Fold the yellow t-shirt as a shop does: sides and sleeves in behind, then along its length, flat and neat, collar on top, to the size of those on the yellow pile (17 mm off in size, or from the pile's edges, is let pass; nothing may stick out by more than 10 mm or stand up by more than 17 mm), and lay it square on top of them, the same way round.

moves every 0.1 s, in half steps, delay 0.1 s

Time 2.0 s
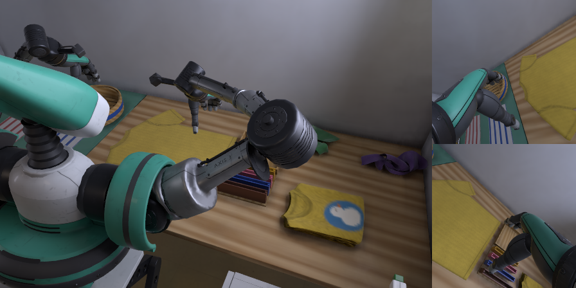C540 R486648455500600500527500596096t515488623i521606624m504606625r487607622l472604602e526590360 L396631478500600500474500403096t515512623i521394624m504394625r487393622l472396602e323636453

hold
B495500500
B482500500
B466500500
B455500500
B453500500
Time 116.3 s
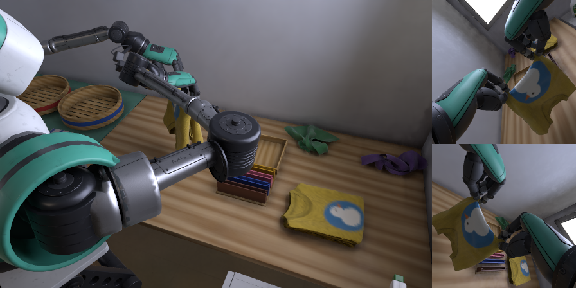C540 R477634453524597508565478573001t512537624i522551626m508555629r487547622l472549610e505600366 L465634485524597508403523512000t515450621i524441627m504459622r487453621l473451609e348603472

R481496521503492499500 L471496518500492500500 B497502479
R479500520502492501500 L470500520500492500500 B497501480
R481500521500492500500 L473502519500492500500 B497501481
R484500521500492500500 L477500517500494500500 B497501482
R484498516500494500500e489494515 L478498515500494500500 B497501483
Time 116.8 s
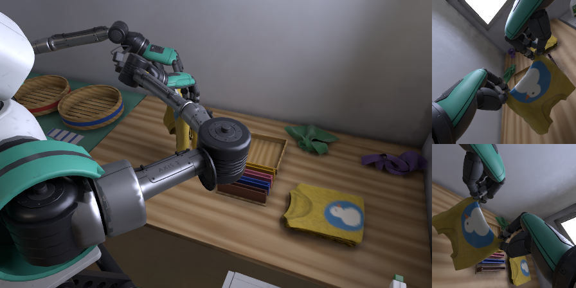C540 R477634453524597508564478573001t512537624i522551626m508555629r487547622l472549610e500600362 L465634485524597509404523512000t515450621i524441627m504459622r487453621l473451609e348601474

R484498516500494500500e494490510 L479498513500494500500 B497501485
R485498515500494500500 L480500512500494500500 B498501486
R488502514500496500500 L481502513499494502500 B498501487
R490500513502496501500 L487500511 B498501489
R492500509502496501500 L488500509500496500500 B499501490
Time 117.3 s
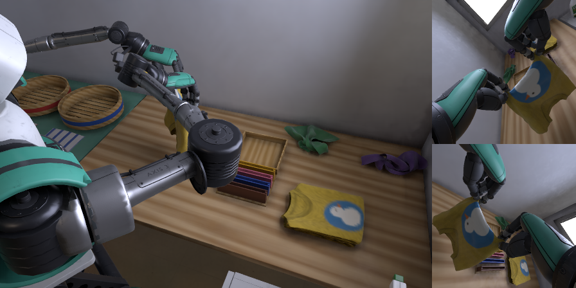C540 R477634453524597508565478573001t512537624i522551626m508555629r487547622l472549610e497599360 L465634485524597508404523512000t515450621i524441627m504459622r487453621l473451609e348600475

R492498507500496500500 L487498507 B499501492
R494500506 L490498506500498500500 B499500493
R494500506500498500500 L493498505500498500500 B499500495
L496498503 B499500497
R499498502
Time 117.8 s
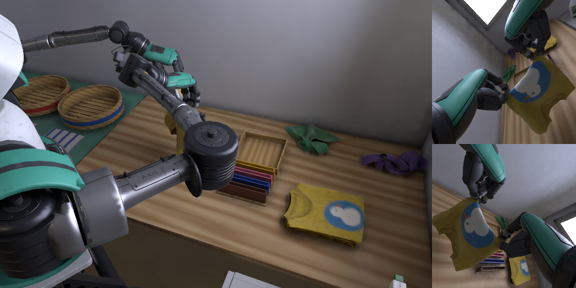C540 R477634453524597508565478573001t512537624i522551626m508555629r487547622l472549610e495599358 L465634485524597508404523513000t515450621i524441627m504459622r487453621l473451609e348598475

hold
L500500500
hold
hold
hold
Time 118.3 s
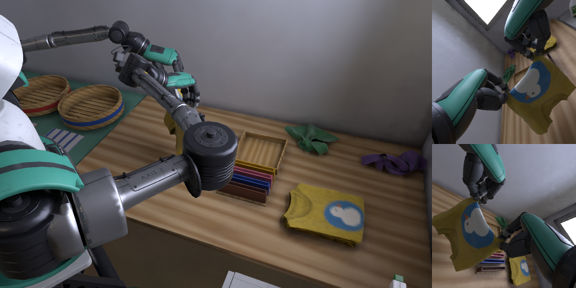C540 R477634453524597509565478573001t512537624i522551626m508555629r487547622l472549610e495599358 L465634485524597508404523513000t515450621i524441627m504459622r487453621l473451609e347598475

hold
hold
B500500498
B502500491
B505500479
B507499466
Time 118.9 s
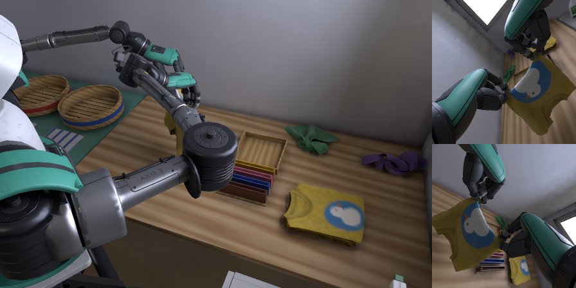C540 R478634452524597508566477572001t512537624i522551626m508555629r487547622l472549610e495599357 L467634484525597508404523514000t515450621i524441627m504459622r487453621l473451609e349598476

B509498455
B511498445
B513498436
B515498429
B516498425
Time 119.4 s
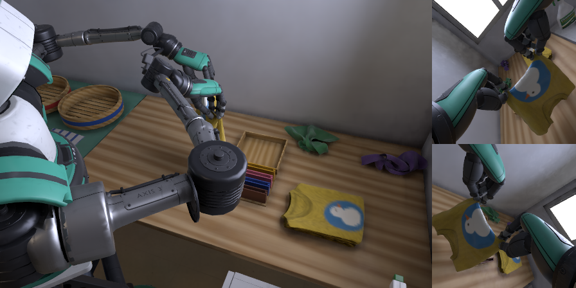C540 R498634439525597504577477559000t511537624i522551626m508555629r487547622l472549610e498599343 L493634473526597503408523531000t515450621i524441627m504459622r487453621l473451609e375598485

B516498423
B516497422
B515497424
B514498429
B513498436
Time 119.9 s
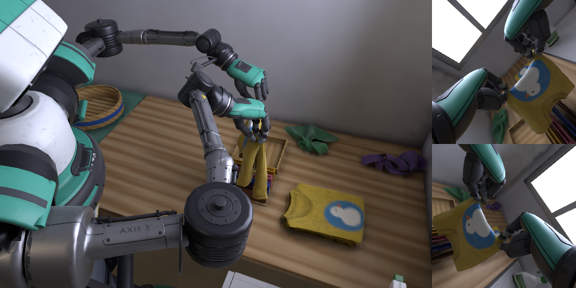C540 R525634412525597497591478535000t510537624i522550626m508555629r487547622l472549610e497599319 L529634445525597496420523555000t515450621i524441627m504459622r487453621l473451609e420598490

B512498444
B509499454
B507500466
B505499479
B502499491
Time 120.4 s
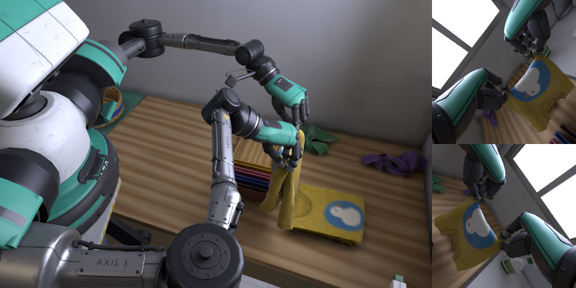C540 R538634389524597492596478517000t510537624i522550626m508555629r487547622l472549610e493599303 L549634421524597492432523570000t515450620i524441627m504459622r487453621l473451609e449598487

hold
hold
hold
hold
hold
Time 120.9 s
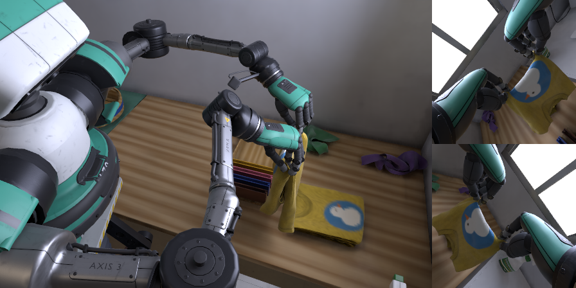C540 R538634387524597492596477516000t510538624i522550626m508555629r487547622l472549610e493599302 L549634419524597491433523571000t515450620i524441627m504459622r487453621l473451609e452598486

hold
hold
hold
hold
hold
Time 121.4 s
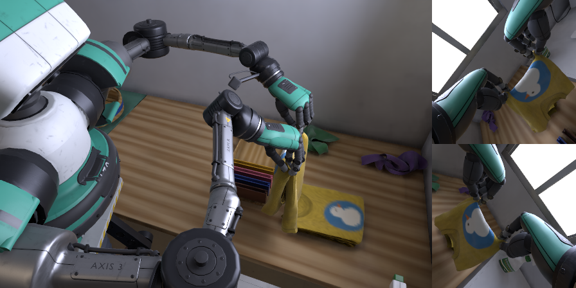C540 R538634387524597492596477516000t510538624i522550626m508555629r487547622l472549610e493599302 L549634419524597491433523571000t515450620i524441627m504459622r487453621l473451609e452598486

hold
hold
hold
hold
hold
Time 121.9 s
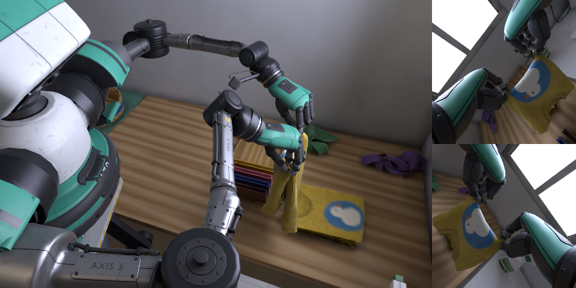C540 R538634387524597492596477516000t510538624i522550626m508555629r487547622l472549610e493599302 L549634419524597491433523571000t515450620i524441627m504459622r487453621l473451609e452598486

hold
hold
hold
hold
hold
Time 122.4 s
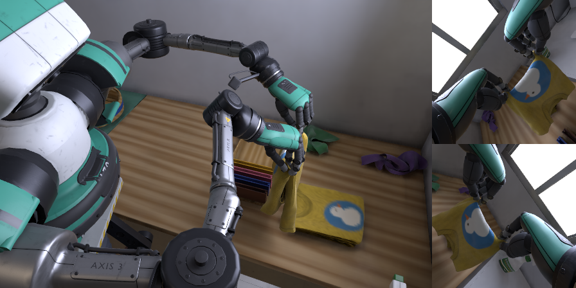C540 R538634387524597492596477516000t510538624i522550626m508555629r487547622l472549610e493599302 L549634419524597491433523571000t515450620i524441627m504459622r487453621l473451609e452598486

hold
hold
hold
hold
hold
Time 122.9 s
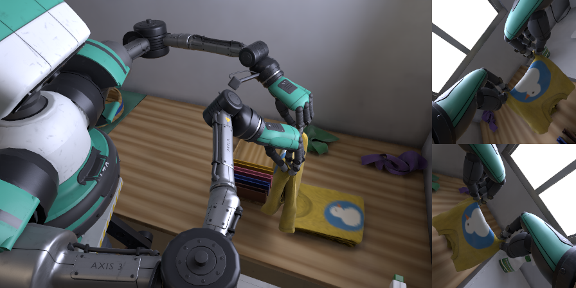C540 R538634387524597492596477516000t510538624i522550626m508555629r487547622l472549610e493599302 L549634419524597491433523571000t515450620i524441627m504459622r487453621l473451609e452598486

hold
hold
hold
hold
hold
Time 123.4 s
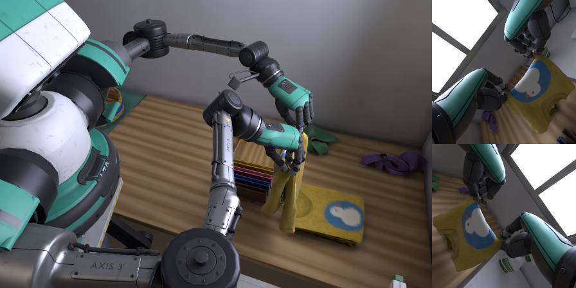C540 R538634387524597492596477516000t510538624i522550626m508555629r487547622l472549610e493599302 L549634419524597491433523571000t515450620i524441627m504459622r487453621l473451609e452598486

R500498500 L500498500
Re502504501 Le500508500
Re502510501 Le502514501
R498498499e504514500 Le502520501
Re504514500 L500494500e502522501
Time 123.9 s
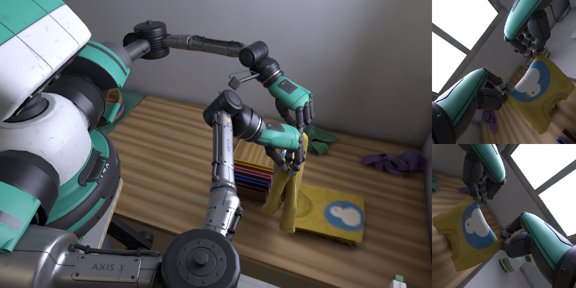C540 R538634387524597492596478516000t510538624i522550626m508555629r487547622l472549610e493600302 L549634419524597491433523571000t515450620i524441627m504459622r487453621l473451609e452600486

Re506518501 Le504526500
Re505518503 Le504528500
Re507522504 Le506530501
Re507520504 Le507532499
Re507524504 Le509534500
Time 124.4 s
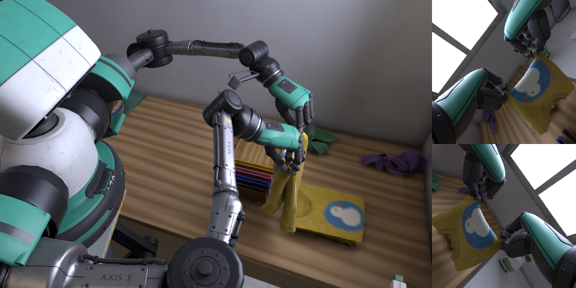C540 R538633387524597492596477516000t510538624i522550626m508555629r487547622l472549610e494605303 L549633419524597491433524570000t515450620i524441627m504459622r487453621l473451609e453606486

Re509520505 Le509532500
Re509524505 Le510536499
Re509524505 Le512536500
Re510522506 L500498500e513534498
Re510526506 Le514538499
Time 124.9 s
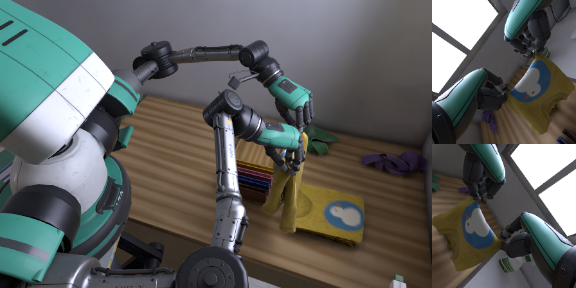C540 R538634387524597492596477516000t510538624i522550626m508555629r487547622l472549610e496611304 L549633419524597491433524570000t515450620i524441627m504459622r487453621l473451609e456616486

Re511526509 Le517540498
R500498500e511526509 L500498500e518542496
R500500500e509524508 L500500500e518538496
Re508518507 Le515528497
Re507514504 Le513520498
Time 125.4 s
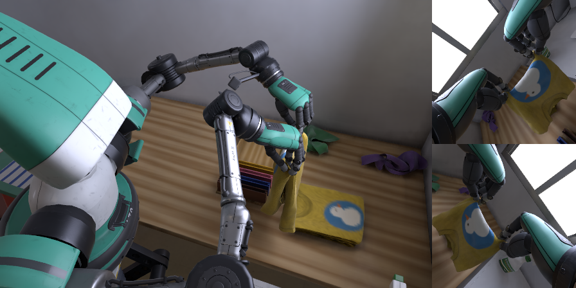C540 R538634387524597492596478516000t510538624i522550626m508555629r487547622l472549610e499618306 L549634419524597491433524570000t515450620i524441627m504459622r487453621l473451609e460627485

R498500499 L500502500
R501502498 Le508514498
L500500500
R498504499 L498504499502500501500
hold
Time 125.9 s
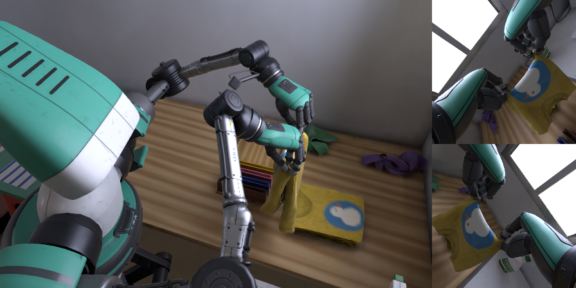C540 R538634387524597492596478516000t510538624i522550626m508555629r487547622l472549610e500621306 L549634419524597490433524570000t515450620i524441627m504459622r487453621l473451609e462631485

hold
L500502500
hold
hold
hold
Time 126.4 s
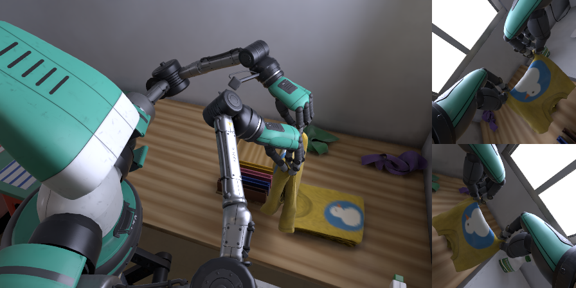C540 R538634387524597492596477516000t510538624i522550626m508555629r487547622l472549610e500621306 L549634419524597491433523571000t515450620i524441627m504459622r487453621l473451609e462630485

hold
R500504509 L502504513
R501506519498500499500e498488515 L502506524499500497500
R500510528e496474516 L503508531
R500510528499502497500e495470518 L505510532
